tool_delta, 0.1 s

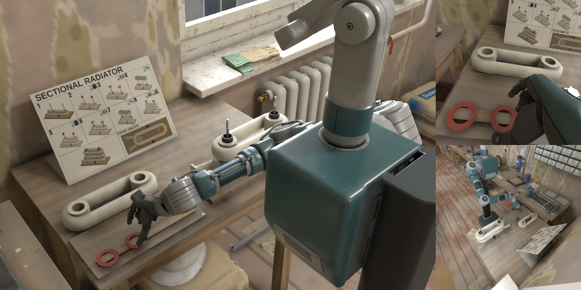R -230 901 857, -41 89 -20, -44 0 90, 46, tips 15 5 124, 15 89 125, 7 43 74, -10 40 66, -21 39 59. Base. Camera 941, -1 59 81, 100 1 0

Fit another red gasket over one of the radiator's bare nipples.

R496502508500500500501t500500500i500500500m500500500r500500499l500499499 B500500500
